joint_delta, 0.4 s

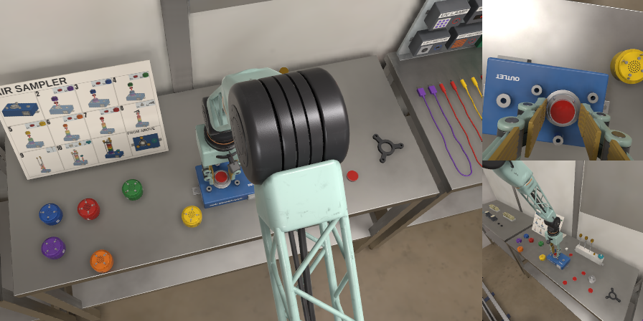R joints -1 49 103 0 28 0, 811 11 947, 0 0 -100, 0 100 0, 48. Torso joints 265. Base. Camera 318 148 2151, 39 -15 -91, -25 -97 5

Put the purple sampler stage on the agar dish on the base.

R472478507500515528524 B500500500
